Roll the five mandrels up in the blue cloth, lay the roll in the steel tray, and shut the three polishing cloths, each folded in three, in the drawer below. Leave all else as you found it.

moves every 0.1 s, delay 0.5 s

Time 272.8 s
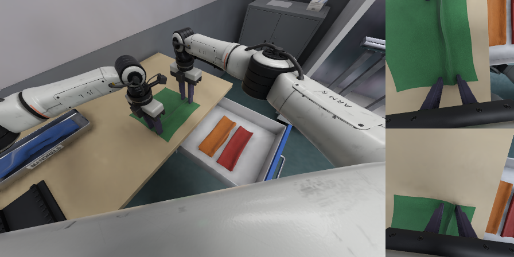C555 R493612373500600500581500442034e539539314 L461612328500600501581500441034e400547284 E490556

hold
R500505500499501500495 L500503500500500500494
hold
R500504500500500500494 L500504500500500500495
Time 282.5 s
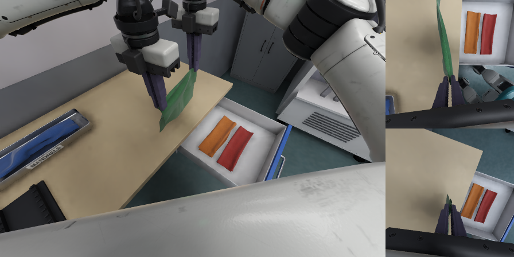C555 R503568367500600500590500457007e557517316 L480568318500600499590500456008e413513290 E490556

R517500491499492500500 L531500486500492500500
R517500491500492500500 L531500487500492500500
R517500491500492500500e520497496 L531500487500492500500
R516500492499493500500e519492494 L529500487500493499500
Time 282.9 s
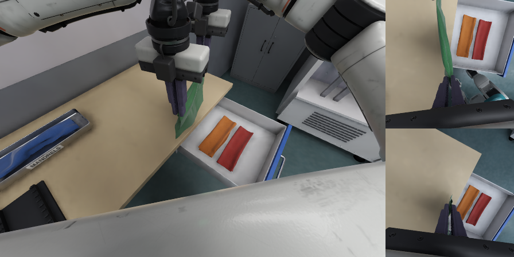C555 R511568363500600500595500468007e568518315 L494568312500600499595500468008e423512293 E490556

R510500495499496500500 L518500492500496499500
hold
hold
hold
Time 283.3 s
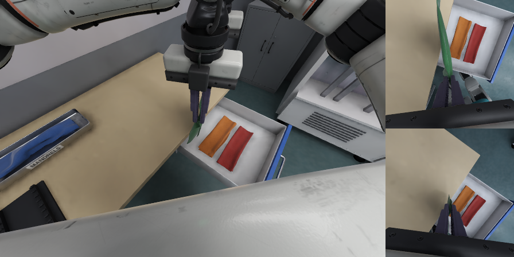C555 R519568358500600500598500482007e577519314 L509568305500600499598500482008e436509294 E490556

hold
hold
hold
hold
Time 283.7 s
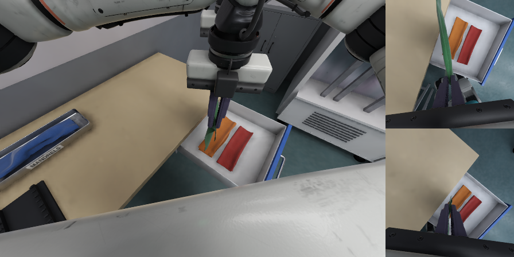C555 R522568357500600499599500486007e580517313 L514568303500600499599500486008e439509294 E490556

hold
hold
hold
hold
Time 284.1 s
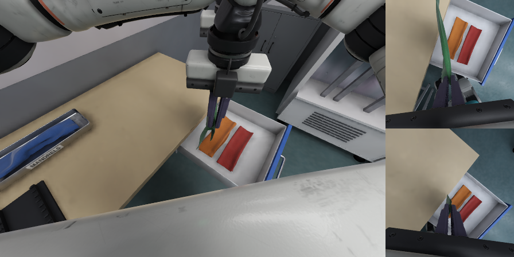C555 R522568357500600499599500486007e580517313 L514568303501600499599499486008e439509294 E490556

hold
hold
hold
hold
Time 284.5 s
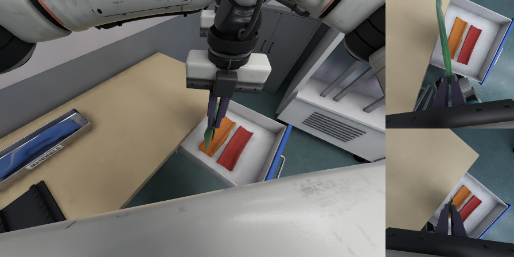C555 R521568357500600499599500486007e580517313 L514568303501600499599499486008e439509294 E490556

hold
hold
hold
hold
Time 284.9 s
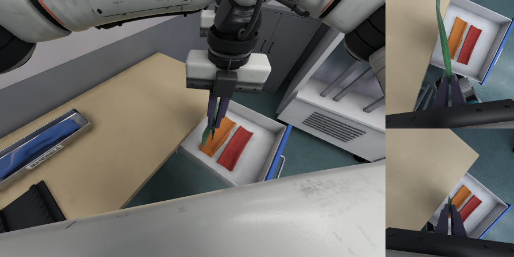C555 R521568357500600499599500486007e580517313 L514568303501600499599499486008e439509294 E490556

hold
hold
hold
hold
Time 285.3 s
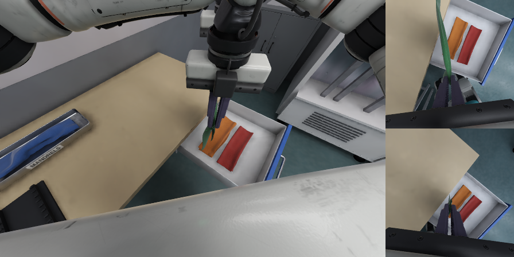C555 R521568357500600499599500486007e580517313 L514568303501600499599499486008e439509294 E490556

hold
hold
hold
hold
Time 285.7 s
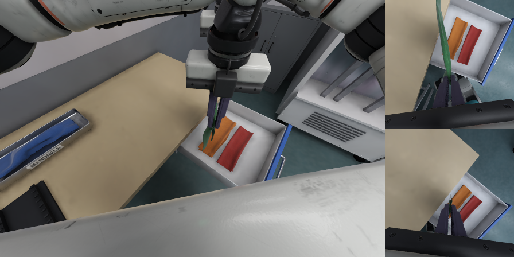C555 R521568357500600499599500486007e580517313 L514568303501600499599499486008e439509294 E490556

hold
hold
hold
hold
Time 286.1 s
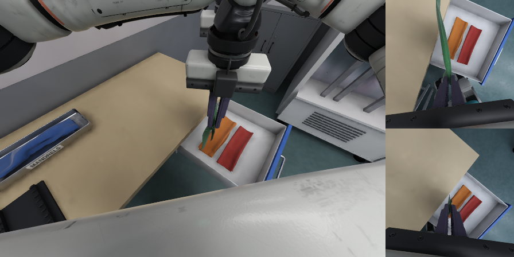C555 R521568357500600499599500486007e580517313 L514568303501600499599499486008e439509294 E490556

hold
hold
hold
hold
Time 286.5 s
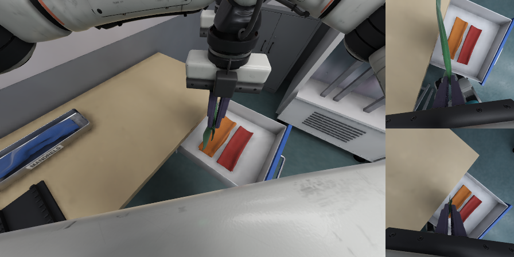C555 R521568357500600499599500486007e580517313 L514568303501600499599499486008e439509294 E490556

hold
hold
B500500498
B500500490
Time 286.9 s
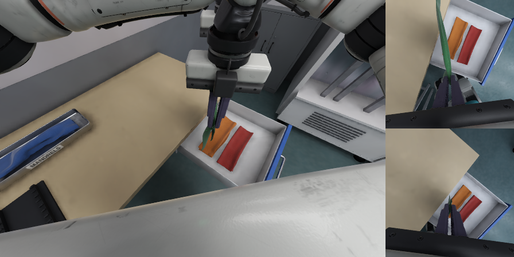C555 R521568357500600499599500486007e580517313 L514568303501600499599499486008e439509294 E490556

B500500476
R501500500 L501500499 B500500461
R502500500 L502500499 B500500449
B500500440
R501500500 B500500433
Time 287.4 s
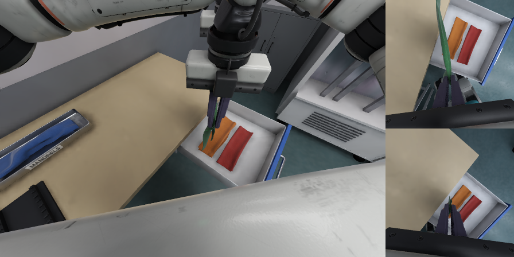C555 R522568357500600499599500486007e580517313 L514568303501600499599499486008e439509294 E490556

B500500430
B500500430
R500500499 B500500434
B500500442
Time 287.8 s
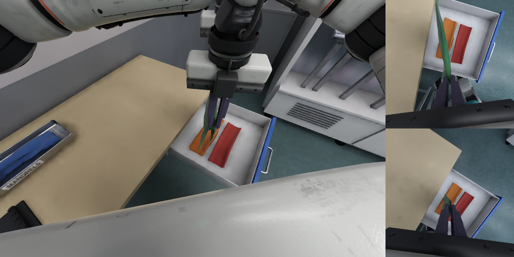C555 R522568357500600499599500486007e580517313 L514568303501600499599499486008e440509294 E490556

B500500452
B500500465
R499500501 B500500479
R498500501 L499500500
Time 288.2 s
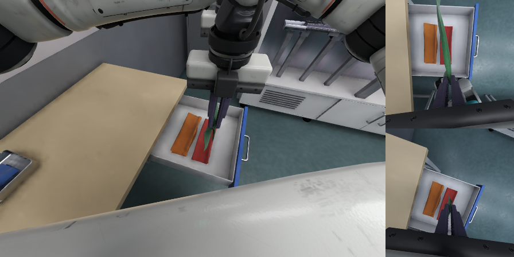C555 R522568357500600499599500486007e580517313 L514568303500600499599499486008e440509294 E490556

R498500500
L499500500
hold
hold
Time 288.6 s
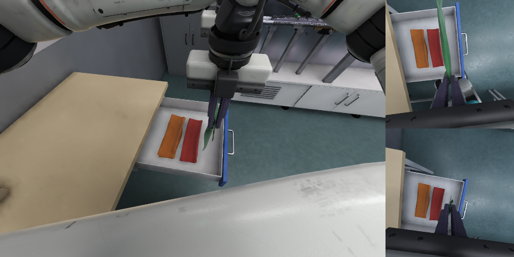C555 R522568357500600499599500486007e580517313 L514568303500600499599500486008e439509294 E490556

hold
hold
hold
hold
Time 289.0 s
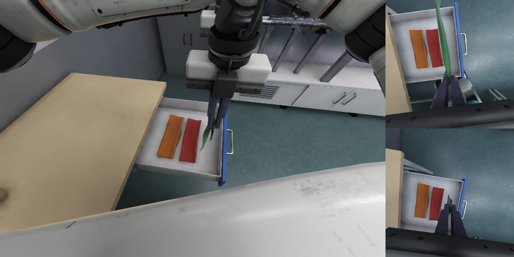C555 R522568357500600499599500486007e580517313 L514568303500600499599499486008e439509294 E490556

hold
hold
hold
hold
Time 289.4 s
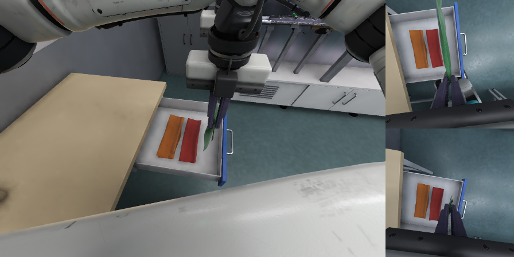C555 R522568357500600499599500486007e580517313 L514568303501600499599499486008e439509294 E490556

hold
hold
hold
hold
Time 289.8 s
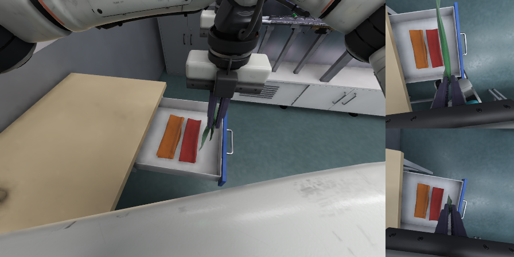C555 R522568357500600499599500486007e580517313 L514568303501600499599499486008e439509294 E490556

hold
hold
hold
hold
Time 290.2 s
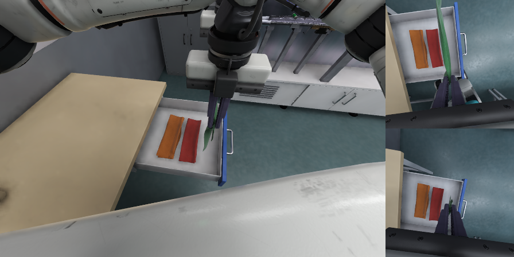C555 R522568357500600499599500486007e580517313 L514568303501600499599499486008e439509294 E490556

hold
hold
hold
hold
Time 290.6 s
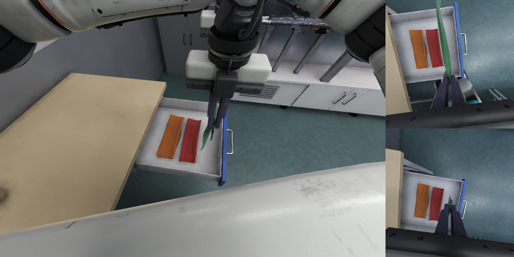C555 R522568357500600499599500486007e580517313 L514568303501600499599499486008e439509294 E490556

hold
R505511500 L505511500
R511523500 L510523500
R514528500501501500500 L513527500501501500500
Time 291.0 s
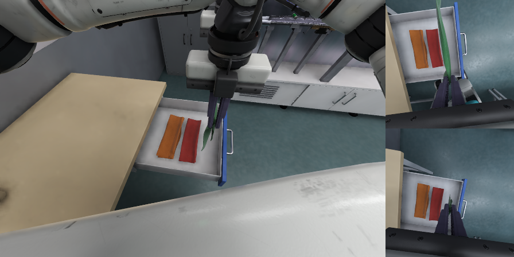C555 R522568357500600499599500486007e580517313 L514568303501600499599499486008e439509294 E490556

R514527500 L512527501
R513525499 L512526500
R512525500 L511526500
R510524501 L509524501
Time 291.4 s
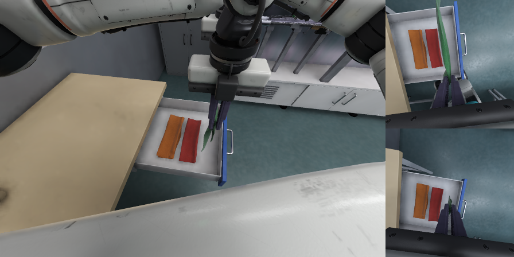C555 R525575357500600499599500485007e582520312 L517575303500600499599500485008e441511294 E490556

R508521501 L507521501
R506519500 L506519501
R505519500 L506519500
R506522500 L506521500
